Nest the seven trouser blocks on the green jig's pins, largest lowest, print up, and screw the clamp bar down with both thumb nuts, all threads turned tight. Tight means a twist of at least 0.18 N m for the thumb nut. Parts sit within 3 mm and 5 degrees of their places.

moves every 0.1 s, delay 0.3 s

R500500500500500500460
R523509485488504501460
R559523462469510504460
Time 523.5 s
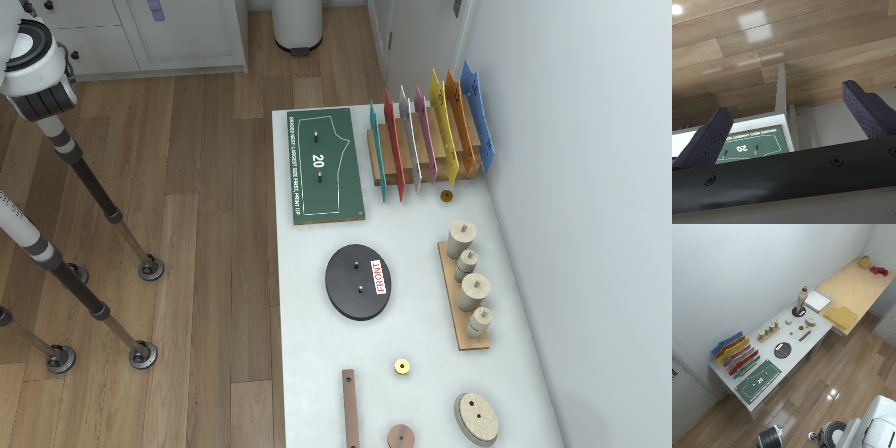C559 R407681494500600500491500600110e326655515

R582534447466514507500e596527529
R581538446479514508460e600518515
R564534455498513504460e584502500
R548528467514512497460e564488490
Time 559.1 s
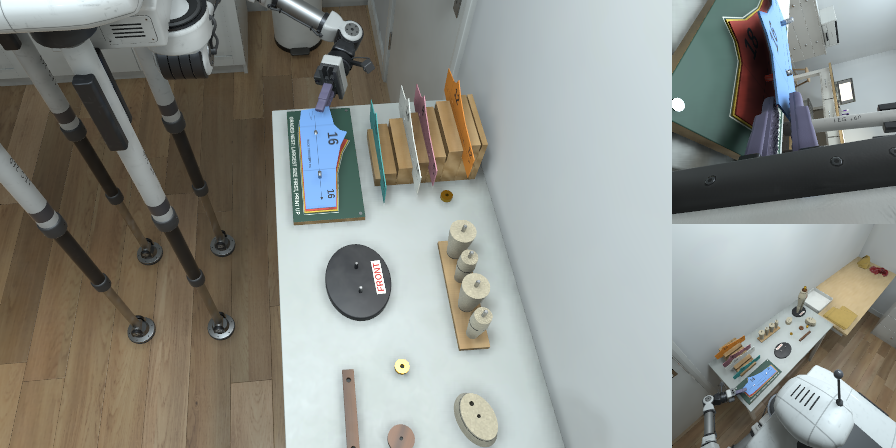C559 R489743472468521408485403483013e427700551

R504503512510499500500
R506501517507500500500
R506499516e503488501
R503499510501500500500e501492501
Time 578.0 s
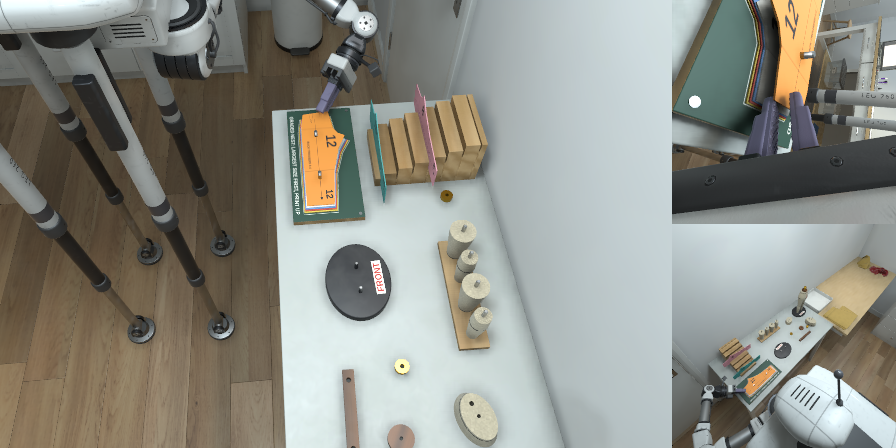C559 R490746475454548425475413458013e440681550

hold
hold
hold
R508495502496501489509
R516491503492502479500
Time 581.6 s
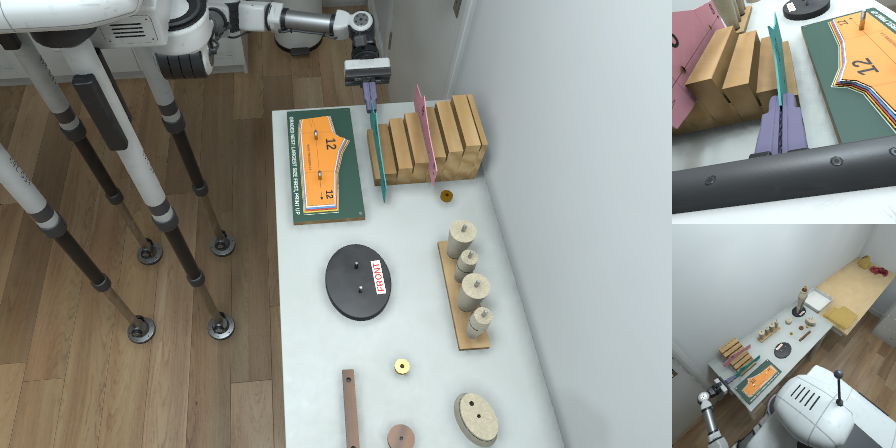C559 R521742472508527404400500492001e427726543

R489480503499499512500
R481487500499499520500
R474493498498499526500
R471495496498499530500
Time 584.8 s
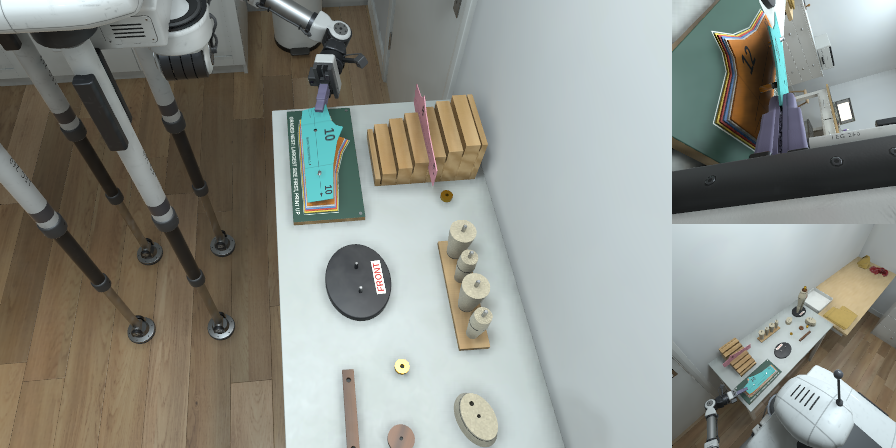C559 R489740469481514403484402490001e420699551

R501503500
R500502499
hold
hold
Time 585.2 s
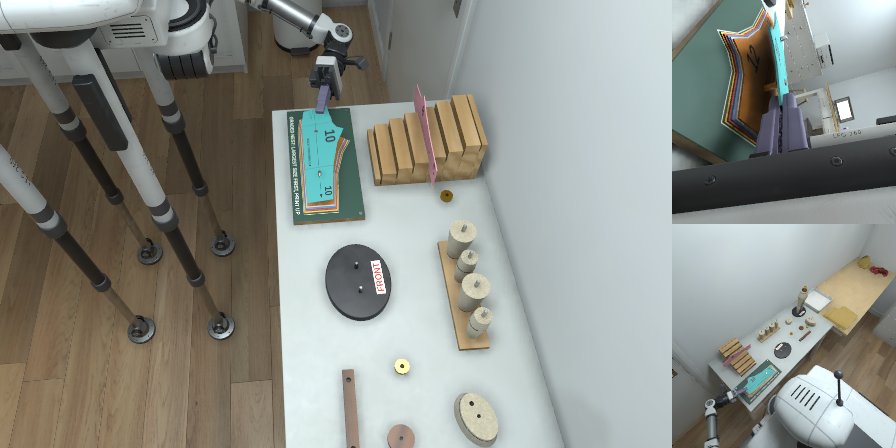C559 R489741470480513403484402490001e421700551

R500500500500500500512
hold
hold
hold
hold
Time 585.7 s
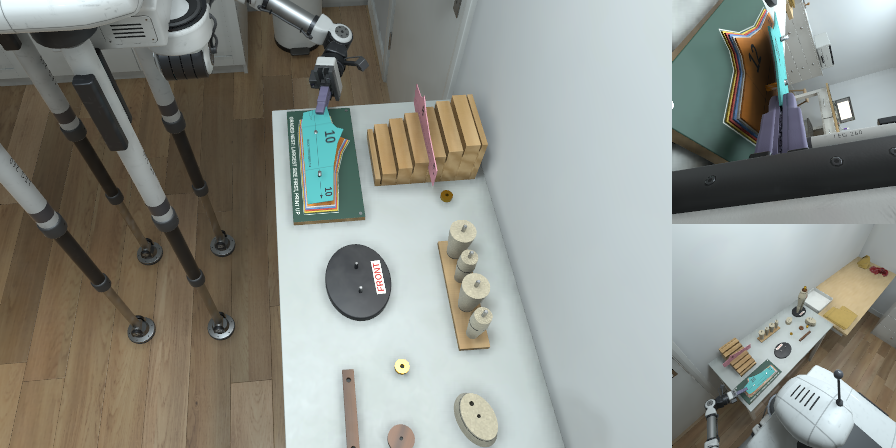C559 R489742470480513403483402490001e421701551

hold
R500500500501500500500
R500502502506499502500
R501504504512498504500
R501505505516498505500
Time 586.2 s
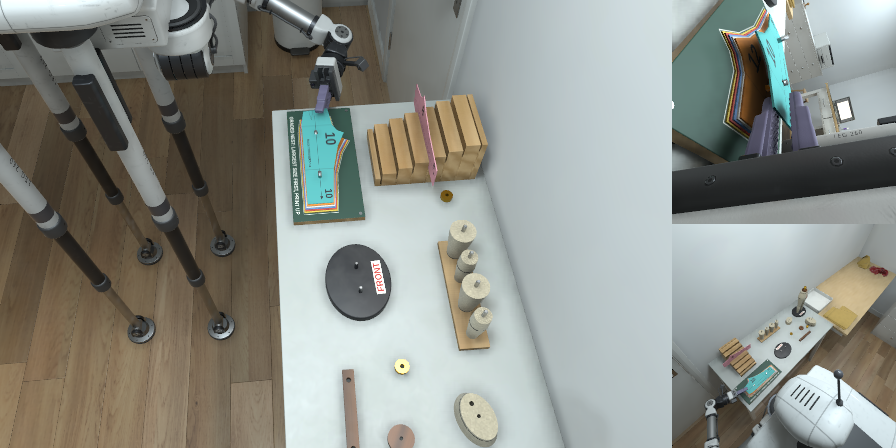C559 R489742469480513403484402490013e421701551

R501505505517498505500
R501506507518498503500
R502506509518499501500
R503504515516499499500
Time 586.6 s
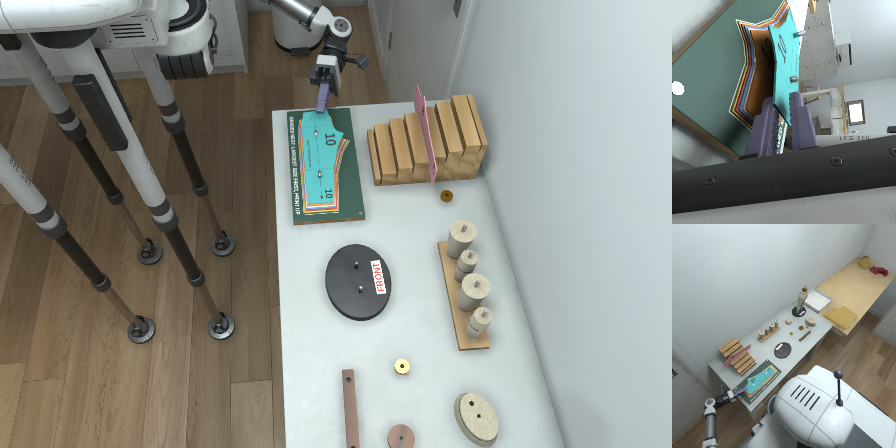C559 R490743471481528406489404474013e422693552

R504501518511500499500
R502500514506500499500
R501500506
hold
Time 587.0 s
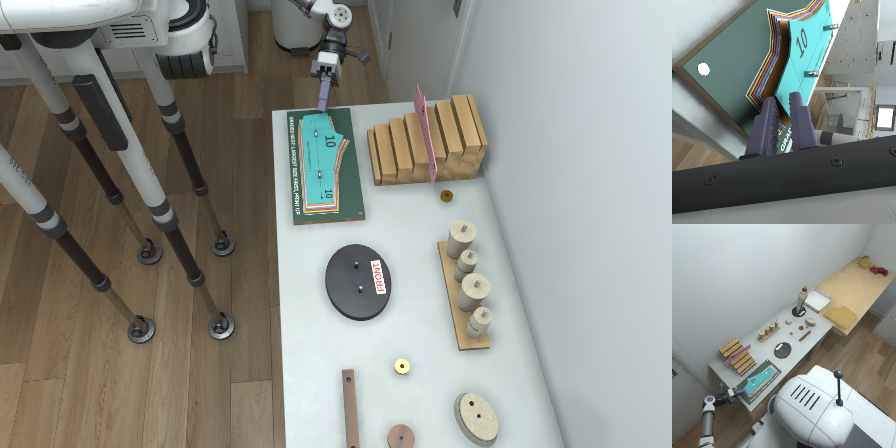C559 R490745474482547414491412454013e424680552

hold
R516493502497503489509e502506501
R532486505495506477500
R541484507494508470500
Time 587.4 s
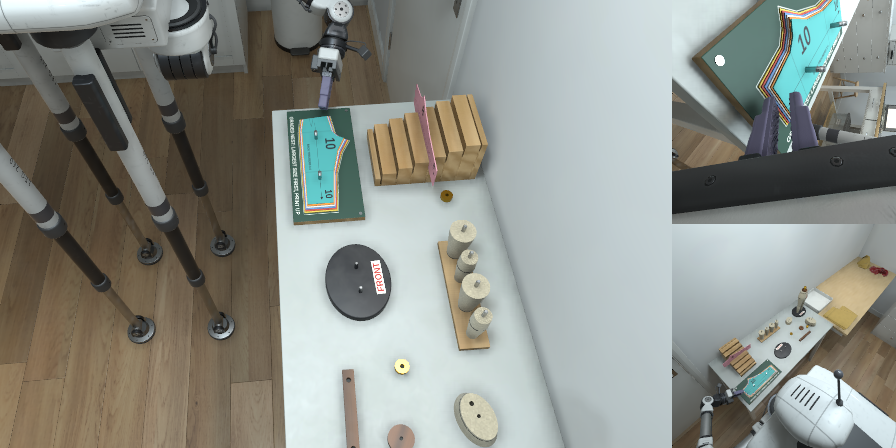C559 R491745478482552416490414449013e423677551

R541487507494509470500
R541488506494508470500
R541488506495508471500
R540488506494508471500
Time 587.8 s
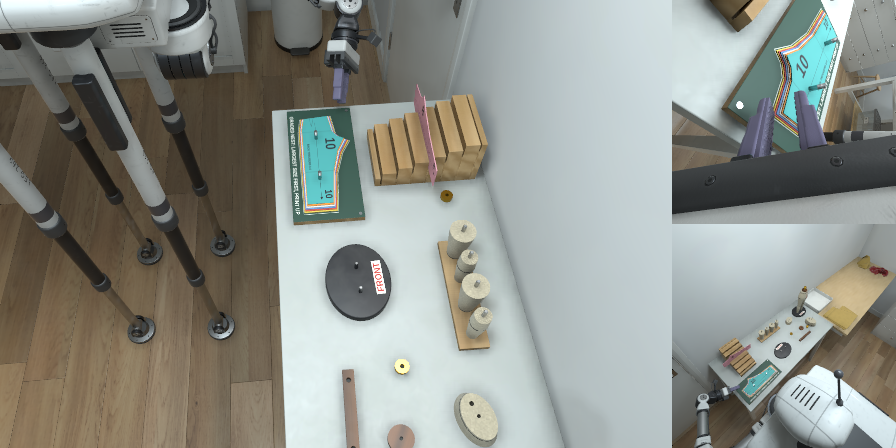C559 R503741480491550414460419457022e425682552

R540489506494508470500
R540489506494508470500
R540488507494508470500e526526492
R539488506494508471500
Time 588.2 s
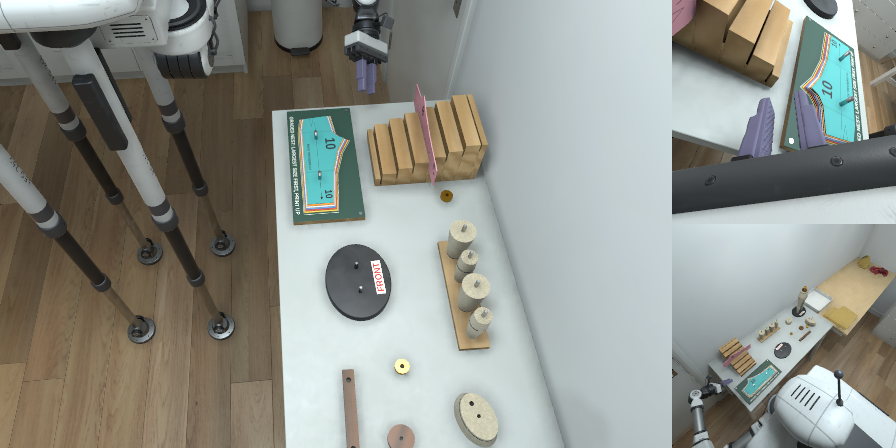C559 R520736482500544410426440470022e431695551

R538489505495507472500
R534490501495507475500
R528493496496506479500
R520498488497504486500
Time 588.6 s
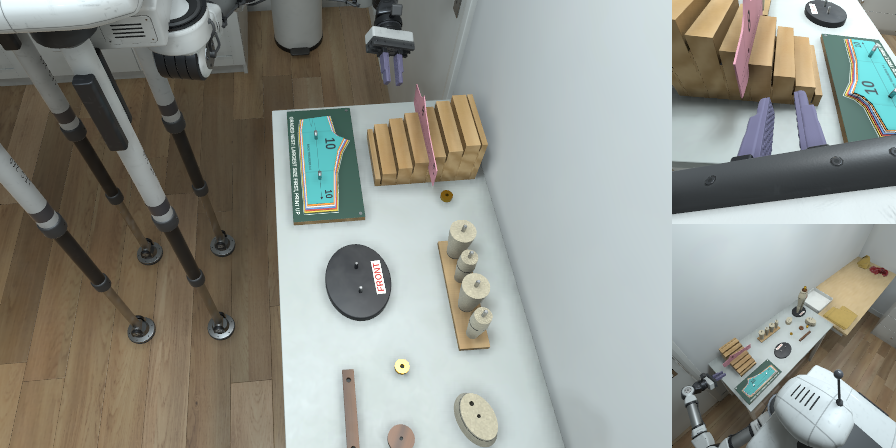C559 R536731485506535406405473484022e441706548

R512503482499501492500
R506506476
R503507475500500499500
R501505483
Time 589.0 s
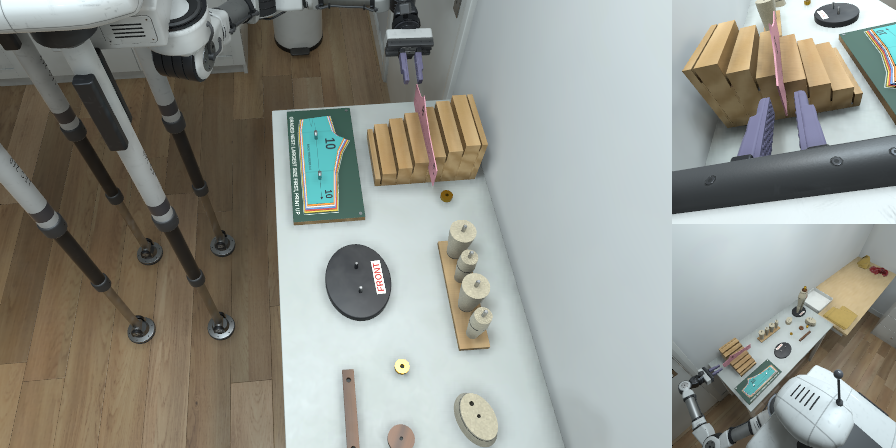C559 R545729483507528404400496492022e451713543

hold
hold
hold
hold
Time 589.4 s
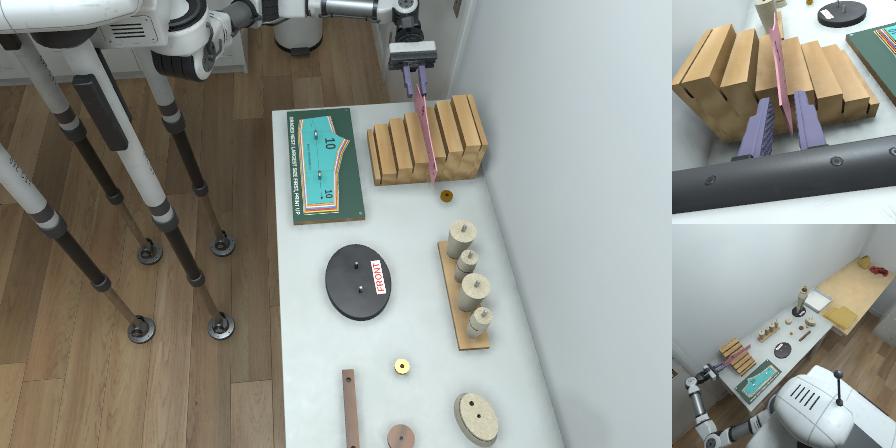C559 R547731474507528404400499492022e453716541

R500500500500500500478
hold
hold
hold
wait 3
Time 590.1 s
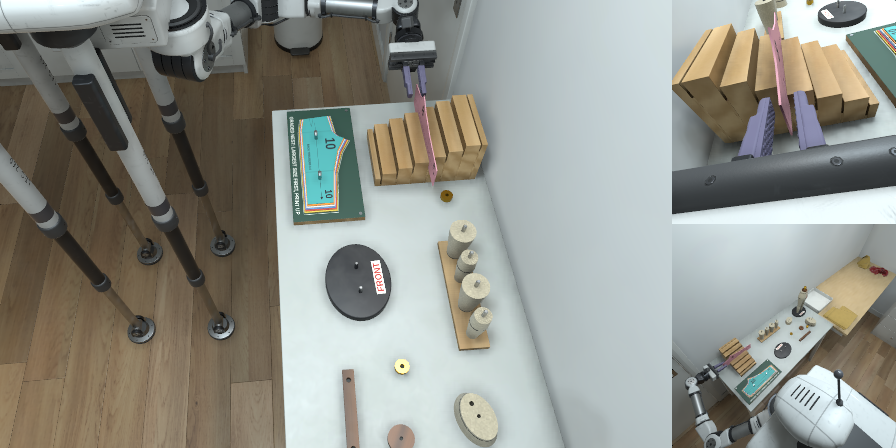C559 R547731474508528404400499492014e453716541

hold
R500493501
R500481502e500489504
R497474502500500502500e498484506
R491475503499500505500e494484507
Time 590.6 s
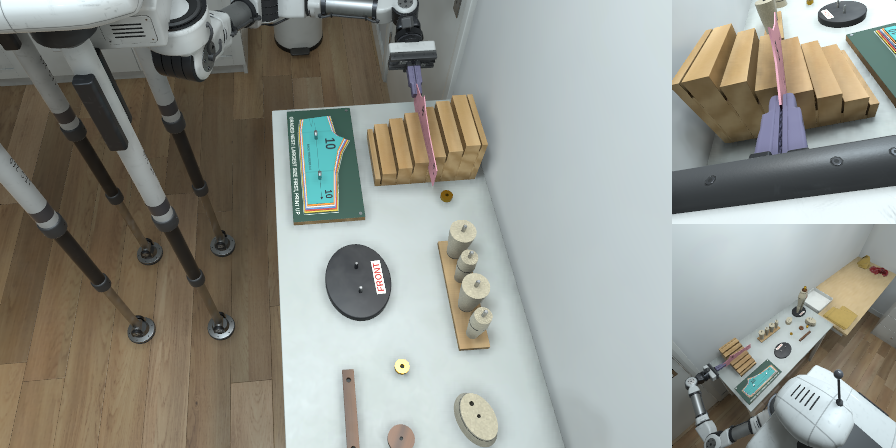C559 R547731474508528404400499492001e453716541

R480483502499500512500
R468493499499499520500
R457501496499499527500
R452506494499499530500
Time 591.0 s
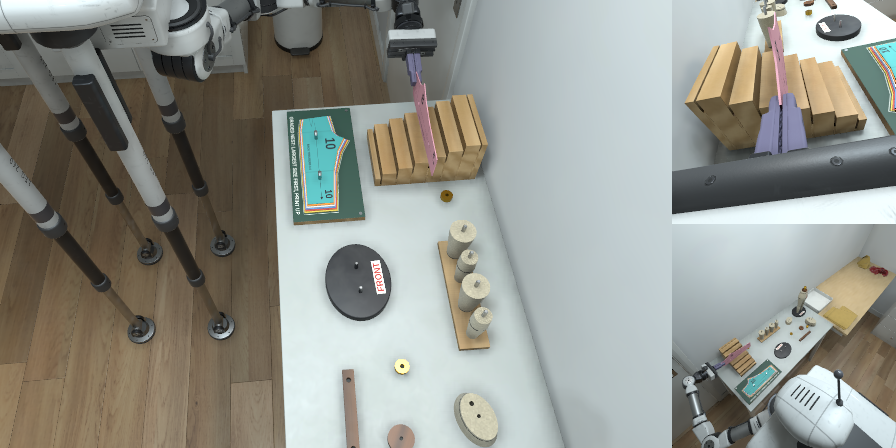C559 R545722475507528404400495492001e453711543

R450509494499499532500e470487509
R450510494498499533500e470485508
R450510494498499533500
R452509493499499533500
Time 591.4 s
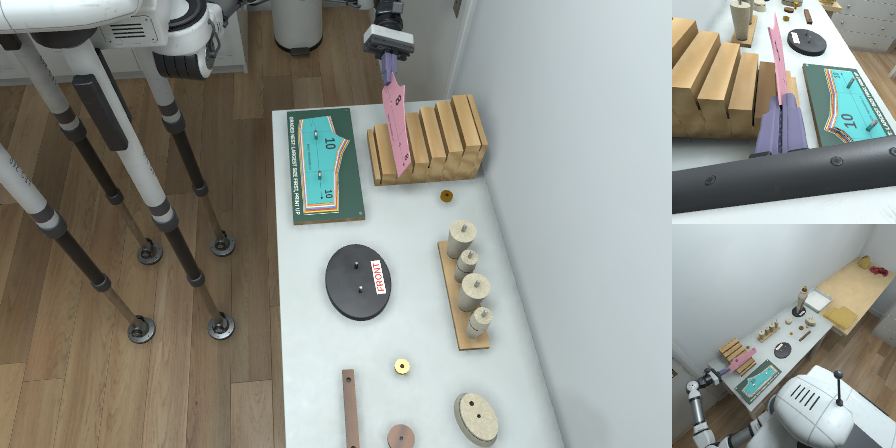C559 R528722474498528404409459490001e442706548

R453509493499499533500
R455509494499499532500
R458510494498499531500e480485502
R463511495499499528500
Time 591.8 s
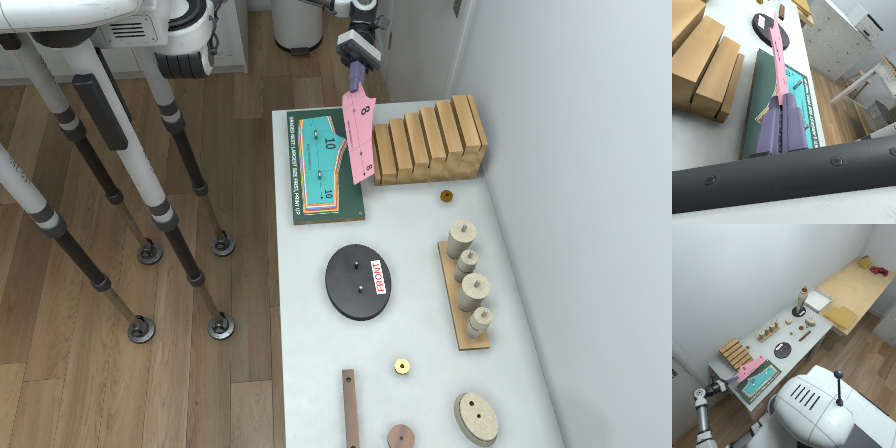C559 R508726471488523403438423489001e430700551

R472515496499500522500
R483520498500500514500
R492519499500500507500
R497511500
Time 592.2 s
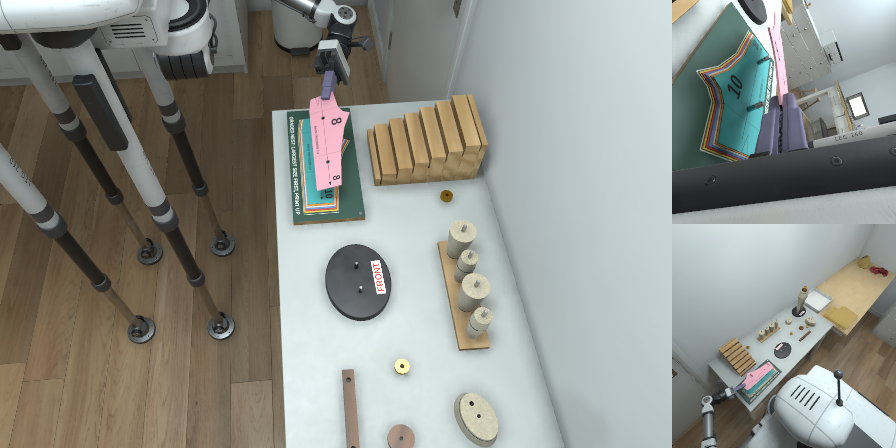C559 R492730469481515403475404490001e421695552

hold
hold
hold
R500505500
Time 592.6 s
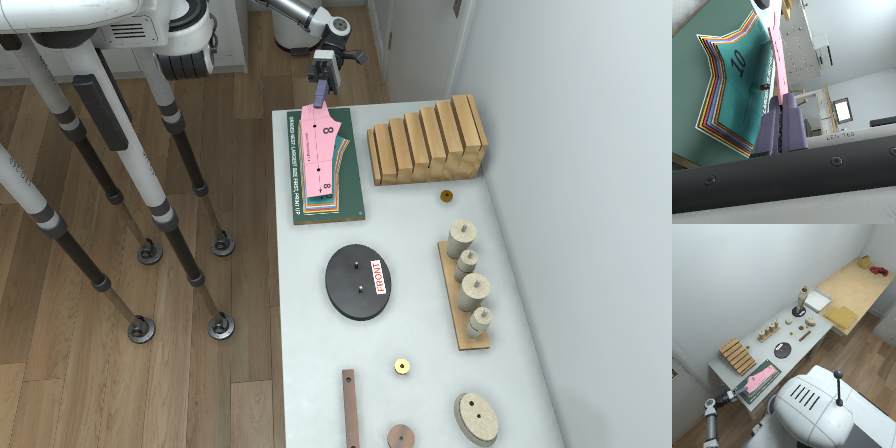C559 R488736469480513403484402490001e420696551

R500508500
R502507500
R504503501
R504502502
R502502502
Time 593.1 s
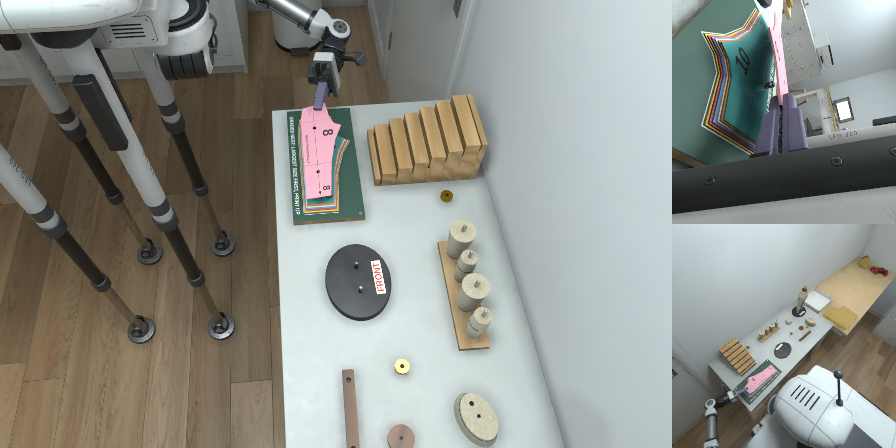C559 R488738469480513403483402490001e420697551

R499502500
R496503498
R496505498
R498506499
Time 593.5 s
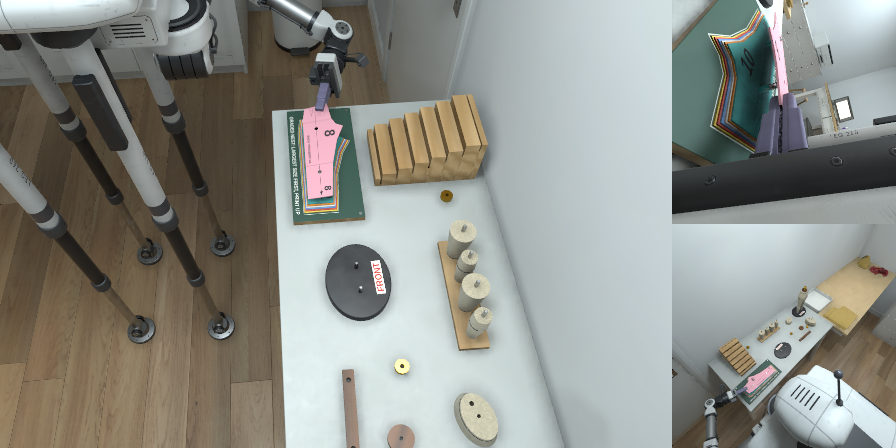C559 R489739469480513403483402490001e421698551

R501506501
R504504502
R502504501
R500503499
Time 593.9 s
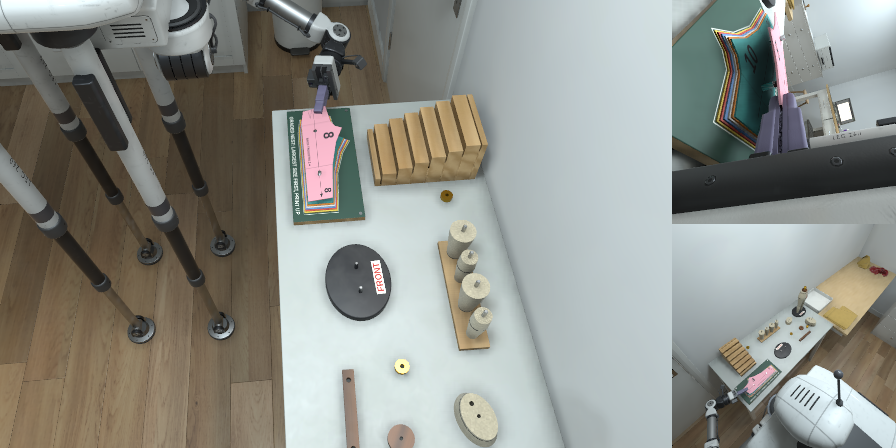C559 R488741469481513403483402490001e420699551

hold
hold
hold
R500500500
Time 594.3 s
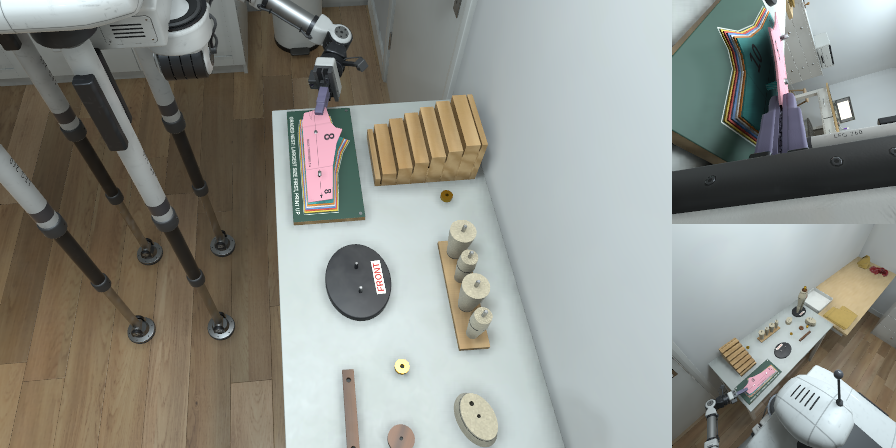C559 R489742469480513403483402490001e421699551

R500500500500500500512
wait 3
R500500500502500501500
R500502502507499502500
R501503503512498504500
